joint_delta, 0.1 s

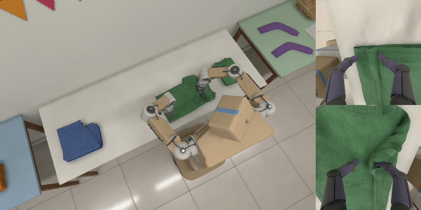R joints 93 4 -120 70 -66 19 -22, 400 -136 35, -16 0 -99, -99 0 16, 46, tips 0 -32 146, 0 31 147. L joints 94 20 -117 99 -65 7 -12, 333 186 38, -16 0 -99, 99 -1 -16, 46, tips 0 32 146, 0 -31 146. Torso joints 498. Base. Camera -10 423 1512, 30 -12 -94, -44 -90 -2

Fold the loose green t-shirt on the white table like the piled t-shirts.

R502505498495508486498499t500499500i500500500 L512508507524496484517501t500501500i500500500 B500500500
